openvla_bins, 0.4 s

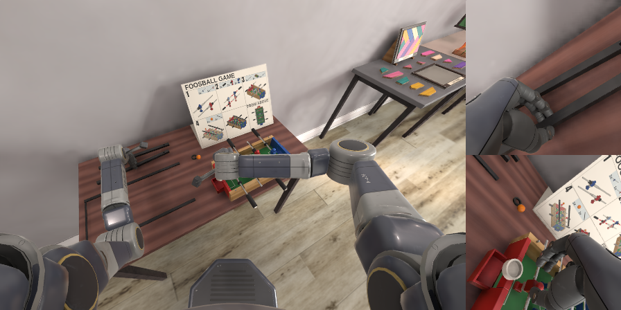R -26 55 700, 25 49 84, -44 -72 54, 31, tips 15 24 124, 24 70 126, 7 70 125, -10 40 66, -22 39 59. L -466 47 824, 0 60 80, 58 65 -49, 9, tips 15 -34 124, 23 -58 126, 6 -58 125, -10 -40 61, -21 -38 55. Base. Head 0 53. Camera 701, 0 -60 -80

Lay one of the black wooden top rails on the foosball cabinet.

128 128 128 128 128 128 82 128 128 128 128 128 128 128 128 128 128 128 128 128 128 128 128 117 114 128 128 128 0 128 128 128 128 128 128 128 128 128 128 128 128 128 128 128 128 128 128 128 128
